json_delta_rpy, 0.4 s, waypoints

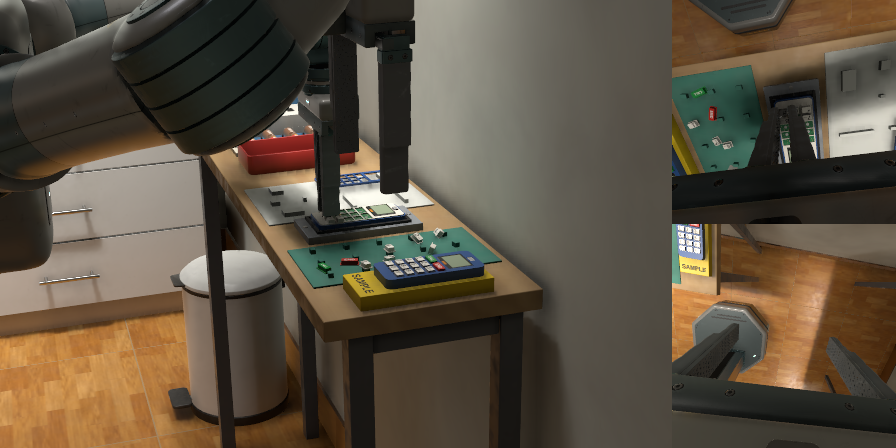R 417 -362 255, 0 0 -100, 0 -100 0, 128. L 517 118 45, 0 -1 -100, 3 100 -1, 13. Camera 92 -1325 555, 27 90 -34, 95 -30 -3

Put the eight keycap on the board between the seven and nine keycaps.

{"right": {"position": {"x": 0.2, "y": -0.6, "z": -0.3}, "rotation": {"roll": 0.0, "pitch": 0.0, "yaw": -0.1}}, "left": {"position": {"x": 5.2, "y": 15.6, "z": -7.0}, "rotation": {"roll": 0.2, "pitch": 0.0, "yaw": 0.4}, "grip": 0.08}}
